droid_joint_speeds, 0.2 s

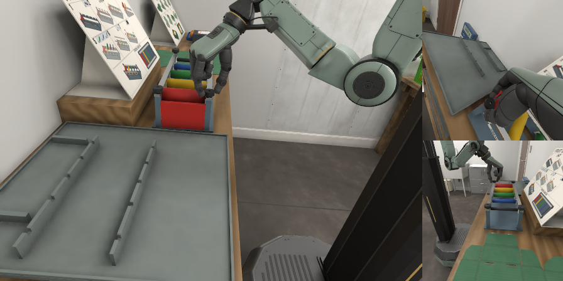R joints 37 1 118 34 -100 -54, 470 -144 993, 0 0 -100, 88 47 0, 18, tips 18 29 148, 22 79 150, 8 54 85, -13 50 75. Torso joints 781. Base. Camera 485 516 1268, -4 -83 -55, -100 0 8

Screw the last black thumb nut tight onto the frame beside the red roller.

[0.00, 0.00, 0.00, 0.00, 0.00, 0.00, 0.92, -0.058, 0.032, 0.001, 0.057, -0.031, 0.001, 0.000, 0.000, 0.000, 0.000, 0.000, 0.000, 0.000, 0.000, 0.000, 0.00]
